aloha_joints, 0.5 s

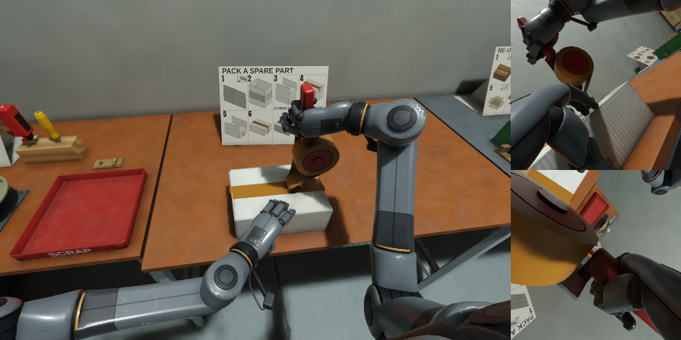R joints 13 12 27 113 -107 79 35, 575 -230 1154, 99 16 -4, -16 96 -24, 0, tips 30 72 98, 26 74 119, 6 31 74, -11 24 74. L joints 42 35 -91 106 -51 -41 106, 416 -160 901, 44 -49 -75, -51 55 -66, 89, tips 17 6 124, 28 -99 125, 6 -100 125, -17 -100 121. Torso joints 687. Base. Head -14 46. Camera 127 -19 1444, 68 -17 -72, -25 -97 0
[0.741, 0.603, -1.591, 1.851, -0.897, -0.715, 1.849, 0.93, 0.017, 0.006, 0.124, 0.028, -0.099, 0.125, 0.006, -0.100, 0.125, -0.017, -0.100, 0.121, 0.235, 0.203, 0.469, 1.977, -1.874, 1.384, 0.605, 0.00, 0.030, 0.072, 0.098, 0.026, 0.074, 0.119, 0.006, 0.031, 0.074, -0.011, 0.024, 0.074, 0.687, 0.000, 0.000, 0.000, -0.250, 0.799]

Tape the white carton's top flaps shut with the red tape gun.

[0.748, 0.601, -1.606, 1.841, -0.845, -0.709, 1.826, 0.77, 0.017, 0.006, 0.124, 0.027, -0.085, 0.128, 0.006, -0.082, 0.125, -0.017, -0.099, 0.121, 0.233, 0.240, 0.372, 2.000, -1.909, 1.313, 0.674, 0.00, 0.033, 0.091, 0.075, 0.025, 0.064, 0.117, 0.006, 0.032, 0.071, -0.011, 0.022, 0.072, 0.687, 0.000, 0.000, 0.000, -0.250, 0.799]
